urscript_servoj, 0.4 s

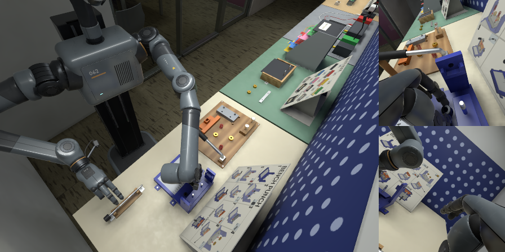R joints -18 89 -23 136 -28 -36 103, 479 -244 139, 49 8 -87, 86 13 50, 96, tips 17 -13 122, 29 106 123, 6 107 125, -13 40 67. L joints 83 15 -94 42 -104 97 -17, 617 70 32, 26 4 -97, 39 -92 6, 4, tips 16 -31 123, 25 -59 125, 6 -45 63, -14 -43 57. Torso joints 672. Base. Camera 821 -183 874, -44 40 -80, 64 77 4
servoj([-0.3099, 1.5493, -0.4071, 2.3764, -0.4812, -0.6302, 1.8035]) # right
rq_move(0) # right
set_thumb([0.017, -0.013, 0.122]) # right
set_index([0.029, 0.106, 0.123]) # right
set_middle([0.006, 0.107, 0.125]) # right
set_ring([-0.013, 0.040, 0.067]) # right
servoj([1.4470, 0.2576, -1.6403, 0.7332, -1.8176, 1.6863, -0.3005]) # left
rq_move(245) # left
set_thumb([0.016, -0.031, 0.123]) # left
set_index([0.025, -0.059, 0.125]) # left
set_middle([0.006, -0.045, 0.063]) # left
set_ring([-0.014, -0.043, 0.057]) # left
set_torso([0.672])
set_base([0.000, 0.000, 0.0000])

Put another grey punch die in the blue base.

set_index([0.029, 0.106, 0.124]) # right
servoj([1.4448, 0.2615, -1.6415, 0.7404, -1.8178, 1.6844, -0.2970]) # left
rq_move(255) # left
set_thumb([0.019, -0.043, 0.120]) # left
set_index([0.024, -0.048, 0.121]) # left
set_ring([-0.013, -0.043, 0.057]) # left
set_base([0.000, 0.000, -0.0002])
